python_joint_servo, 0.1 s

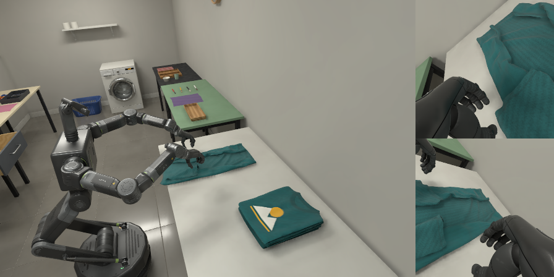R joints 86 40 -66 77 75 -58 5, 668 -189 961, 15 9 -99, 85 49 17, 40, tips 15 20 124, 21 74 125, 4 75 125, -13 75 121, -28 76 109. L joints 98 26 -102 64 68 -53 51, 705 172 867, 2 -1 -100, -100 -3 -2, 36, tips 15 -21 124, 21 -73 125, 4 -72 125, -12 -73 122, -27 -75 109. Torso joints 225. Base. Camera 447 -1376 1817, 22 84 -50, 95 -29 -7
right.servo_j([1.505, 0.695, -1.154, 1.345, 1.309, -1.017, 0.079])
right.gripper.move(0.040)
right.move_thumb(0.015, 0.020, 0.124)
right.move_index(0.021, 0.074, 0.125)
right.move_middle(0.004, 0.075, 0.125)
right.move_ring(-0.013, 0.075, 0.121)
right.move_little(-0.028, 0.076, 0.109)
left.servo_j([1.712, 0.458, -1.773, 1.117, 1.184, -0.930, 0.886])
left.gripper.move(0.036)
left.move_thumb(0.015, -0.021, 0.124)
left.move_index(0.021, -0.073, 0.125)
left.move_middle(0.004, -0.072, 0.125)
left.move_ring(-0.012, -0.073, 0.122)
left.move_little(-0.027, -0.075, 0.109)
torso.move(0.225)
base.move(0.000, 0.000, 0.000)

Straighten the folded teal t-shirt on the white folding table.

right.gripper.move(0.039)
right.move_ring(-0.012, 0.075, 0.122)
right.move_little(-0.028, 0.077, 0.110)
left.servo_j([1.701, 0.400, -1.795, 1.075, 1.131, -0.990, 1.044])
left.move_thumb(0.015, -0.022, 0.124)
left.move_index(0.021, -0.072, 0.125)
left.move_ring(-0.012, -0.072, 0.122)
